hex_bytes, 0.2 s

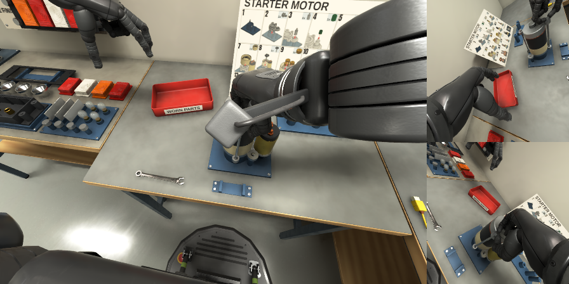R 50 248 203, -5 99 11, -35 -12 93, 1, tips 16 34 106, 18 56 108, 7 44 67, -10 41 59, -22 40 54. L -203 202 360, 1 100 0, -91 1 -42, 94, tips 15 8 124, 24 -101 125, 6 -102 125, -10 -41 66, -21 -39 59. Base. Camera 1266, -2 84 54, 100 3 0

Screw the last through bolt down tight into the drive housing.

8008008008097F67F3FFF7FF7F48007FD81E8118007FB80C80080080080A80080E800800800800800800046800800800800800800800800800800800800800800800800800800
